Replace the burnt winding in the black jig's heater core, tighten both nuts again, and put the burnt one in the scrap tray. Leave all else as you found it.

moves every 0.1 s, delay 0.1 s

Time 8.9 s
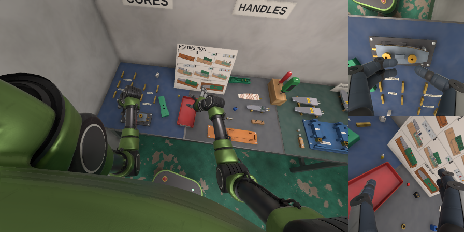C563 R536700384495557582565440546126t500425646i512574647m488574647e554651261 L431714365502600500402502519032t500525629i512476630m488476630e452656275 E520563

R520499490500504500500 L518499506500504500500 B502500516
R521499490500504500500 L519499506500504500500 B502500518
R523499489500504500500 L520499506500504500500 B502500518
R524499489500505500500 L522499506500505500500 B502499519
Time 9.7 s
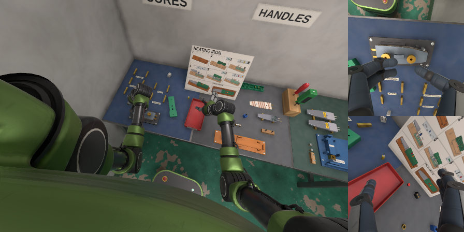C563 R551700378503558582570440540126t500425646i512574647m488574647e557653253 L445714370501600499404501529032t500525629i512476630m488476630e454656279 E520563

R527500485500506500500 L526500505500506500500 B503500523
R527499483500506499500 L527499505501506499500 B503500523
R527499483500506499500 L528498505501506499500 B503500523
R527499482501506500500 L528499504500506499500 B503499524
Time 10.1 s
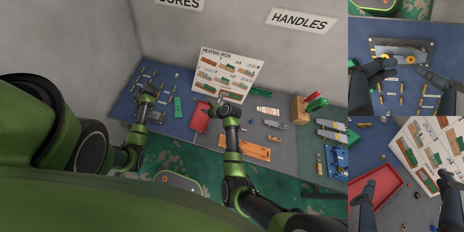C563 R560700373509558581572440535126t500425646i512574647m488574647e558655248 L454714372501600500407501536032t500525629i512476630m488476630e455656280 E520563

R528500482501506500500 L529499503500506500500 B503499524
R528500481500506500500 L529500503500506500500 B503500525
R528499480500507500500 L530499503500506500500 B503500525
R527499479500507500500 L529499503500506500500 B503500525
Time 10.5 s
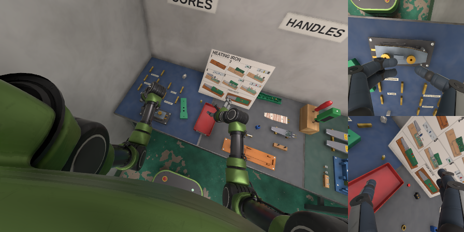C563 R570700367514557581574440530126t500425646i512574647m488574647e558656242 L464714373501600499409501542032t500525629i512476630m488476630e457655283 E520563

R527499479500507500500 L530499502500506500500 B503499525
R528499478500506500500 L530499501500507500500 B503500526
R527499477500506500500 L531499501500507499500 B503500526
R526500477500506500500 L531499500500507499500 B503500525
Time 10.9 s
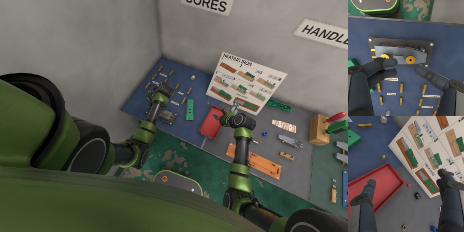C563 R580700360520557579576440524126t500425646i512574647m488574647e558656236 L474714374501600499413501549032t500525629i512476630m488476630e459655285 E520563

R525500477500507499500 L530500499500506499500 B503499525
R525499477500507499500 L530499499500506500500 B503499525
R525499475500507500500 L530499499500506500500 B503500525
R525499475500506500500 L530499498500506500500 B503500525
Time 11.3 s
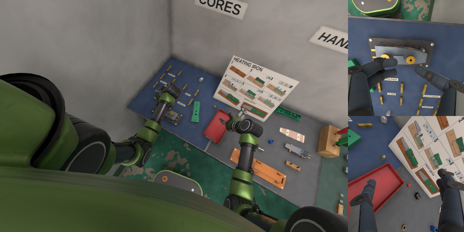C563 R588700352527557577578440518126t500425646i512574647m488574647e557657231 L484714374501600499417501555032t500525629i512476630m488476630e462654287 E520563

R523500475500506500500 L529500497500506500500 B503500525
R522499476500506499500 L528500497500506499500 B503499525
R522499476500507500500 L528499497500506499500 B503500524
R521499475500506500500 L528499496500506499500 B503500523
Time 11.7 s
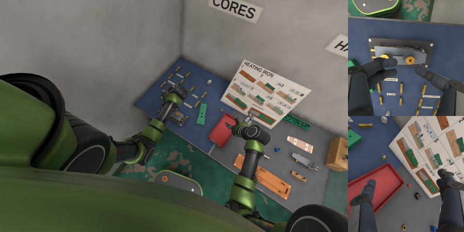C563 R597700344532557575579440513126t500425646i512574647m488574647e555657226 L495714374501600499421502561032t500525629i512476630m488476630e465653288 E520563

R520499476500506500500 L527499495500506500500 B503500523
R519500476500506500500 L526500495500506500500 B503499523
R518500476500506499500 L525499495501506500500 B503499522
R517500476500506500500 L525499495501505500500 B502500521
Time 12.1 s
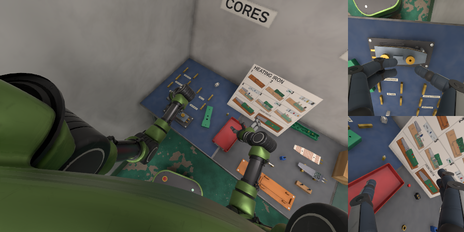C563 R604700336537558573580440507126t500425646i512574647m488574647e553657222 L504714372501600499426502567032t500525629i512476630m488476630e468653290 E520563

R516500477500505500500 L524499494500505500500 B502500520
R515499478500505500500 L522499494500505500500 B502500520
R514499478500505500500 L521499494500505499500 B503500519
R514499479500505500500 L521499494500504499500 B502500518
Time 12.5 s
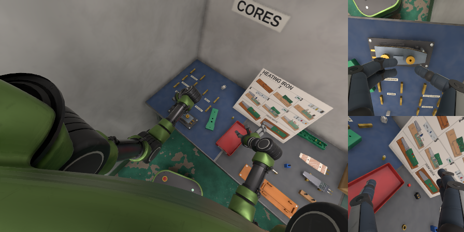C563 R609700328541558571580440502126t500425646i512574647m488574647e550656219 L512714371501600499430501571032t500525629i512476630m488476630e471652291 E520563

R513499480500504499500 L520500494500504499500 B502499517
R512499480500504499500 L519499494500504500500 B502499516
R511499481500504500500 L518499494500504500500 B502500515
R510499482500504500500 L517499495500504500500 B502500514
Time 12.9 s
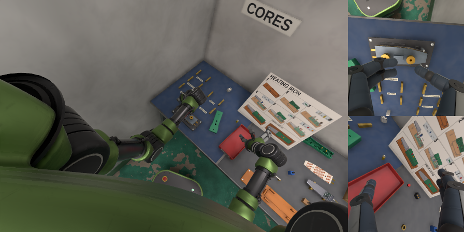C563 R614700321545557568580440498126t500425646i512574647m488574647e547656217 L519714369501600499433501574032t500525629i512476630m488476630e474651291 E520563

R508499484500504500500 L514500495500504500500 B502500514
R507500485 L513499495 B502500513
R507500486500503500500 L512499495500503500500 B501500511
R507499487500503500500 L511499495 B501500510
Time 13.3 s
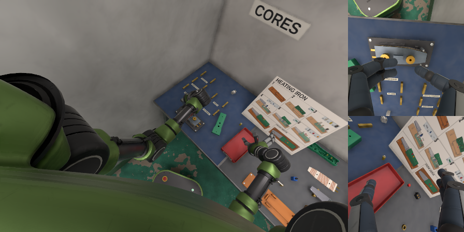C563 R617700316547558567580440495126t500425646i512574647m488574647e545656216 L524714368501600499436501577032t500525629i512476630m488476630e476650291 E520563

R506499488500503500500 L510500495500503500500 B501500509
R505499489 L509500496 B501500508
R503500491500502499500 L508499497500502499500 B501500507
R503499492 L506499497 B501500506
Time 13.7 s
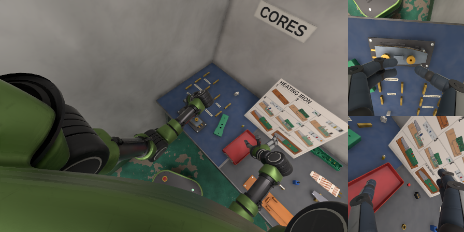C563 R619700312549558565580440493126t500425646i512574647m488574647e543655216 L528714366501600499439501579032t500525629i512476630m488476630e478650292 E520563

R502499494 L505499497500501500500 B501500504
R502499495500501500500 L503499498500501500500 B500500503
L502499498
R500499497
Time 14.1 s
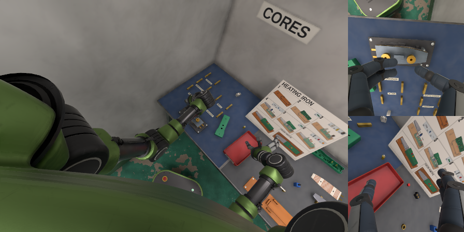C563 R620700310550557564579440492126t500425646i512574647m488574647e542655215 L530714366501600499440501580032t500525629i512476630m488476630e478649292 E520563

hold
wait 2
E498500
E484500
E457500
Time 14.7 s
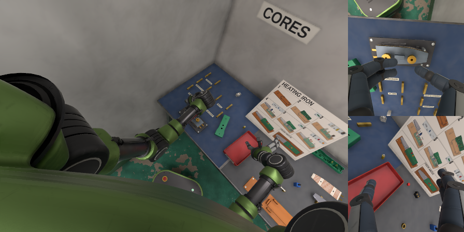C563 R620700310550558564579440492126t500425646i512574647m488574647e542655215 L530714366501600499440502580032t500525629i512476630m488476630e478649292 E520563

E423500
E393500
E374500
E371500
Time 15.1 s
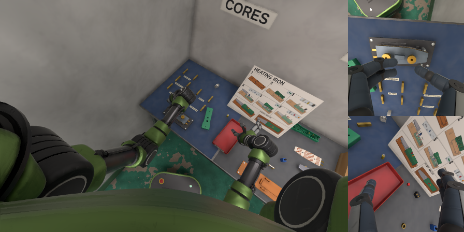C563 R597700339532557575579440512126t500425646i512574647m488574647e545655227 L495714369501600499421502561032t500525629i512476630m488476630e464649284 E505563

E385500
E413500
hold
hold
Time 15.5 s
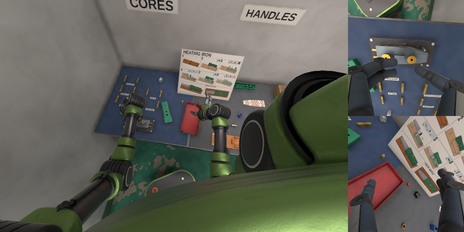C563 R535700373492557581563440549126t500425646i512574647m488574647e544655250 L431714350502600500401502516032t500525629i512476630m488476630e445649261 E476563

hold
hold
hold
hold
hold
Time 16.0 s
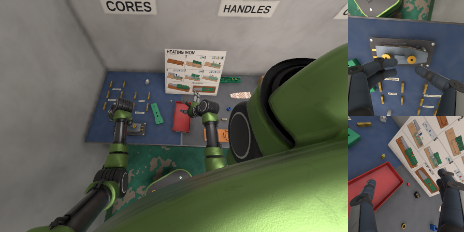C563 R524700376485557580559440554126t500425646i512574647m488574647e543655254 L422714344502600500400502508032t500525629i512476630m488476630e443649257 E472563

L497505500500494499500
L493511501500487499500
L490519503500480498500
L489524503500477498500
L491523502500482498500
